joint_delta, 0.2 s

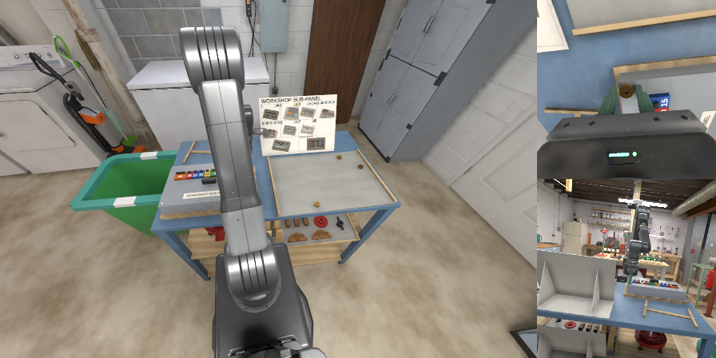R joints -3 40 85 0 55 -82, 566 -37 96, 0 0 -100, -100 8 0, 33. Torso joints 457. Camera -90 -14 667, 66 -12 -74, -18 -98 0

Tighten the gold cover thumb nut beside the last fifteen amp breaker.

R500500501499499226500
